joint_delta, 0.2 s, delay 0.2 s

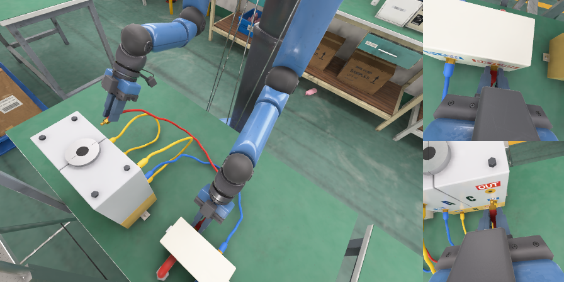R joints -24 21 90 -10 -72 15, 651 0 203, 64 10 -76, 16 -99 0, 15. L joints 20 15 73 9 -51 -14, 630 387 55, 60 9 -79, 16 -99 1, 15. Torso joints 805. Base. Camera 707 450 663, -42 -36 -84, -74 66 8

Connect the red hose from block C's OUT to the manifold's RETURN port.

R501505490501503500485 L500507486506528495485 B500500499
